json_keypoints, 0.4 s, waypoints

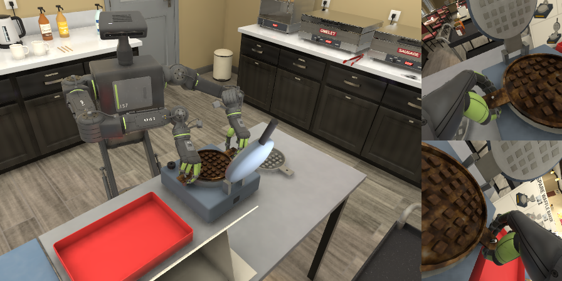R 530 63 130, 10 -32 -94, 96 27 0, 32, tips 15 23 124, 23 69 125, 6 70 125, -10 40 63, -21 39 57. L 463 299 129, 10 -33 -94, -96 -28 0, 31, tips 15 -24 124, 23 -70 125, 6 -69 125, -10 -40 63, -21 -39 57. Base. Camera 1320 -273 877, -73 40 -56, 45 89 4
{"right": {"points": [518.6, 102.1, 242.6, 505.3, 56.1, 129.6, 554.9, 70.2, 129.8], "thumb": [15.1, 23.0, 124.2], "index": [23.4, 69.2, 124.9], "middle": [6.5, 70.1, 124.9], "ring": [-9.6, 40.0, 63.1], "little": [-20.6, 39.0, 56.9]}, "left": {"points": [450.7, 337.8, 242.1, 438.0, 291.4, 129.2, 487.2, 305.9, 129.4], "thumb": [15.0, -23.7, 124.1], "index": [23.3, -70.3, 125.1], "middle": [6.1, -69.5, 125.0], "ring": [-9.7, -40.0, 63.1], "little": [-20.7, -39.3, 57.0]}, "base": [0.0, 0.0, 0.000]}

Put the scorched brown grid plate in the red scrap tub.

{"right": {"points": [519.7, 102.5, 253.4, 513.5, 58.5, 140.4, 548.9, 68.5, 140.5], "thumb": [15.3, 32.4, 122.4], "index": [22.7, 63.5, 123.8], "middle": [6.5, 63.7, 122.9], "ring": [-9.5, 39.9, 58.2], "little": [-20.4, 39.0, 53.3]}, "left": {"points": [451.0, 338.0, 253.2, 445.4, 293.7, 140.3, 480.4, 304.0, 140.5], "thumb": [15.9, -34.6, 122.1], "index": [22.7, -64.3, 123.7], "middle": [6.0, -64.7, 123.5], "ring": [-9.7, -40.0, 59.0], "little": [-20.6, -39.3, 53.7]}}
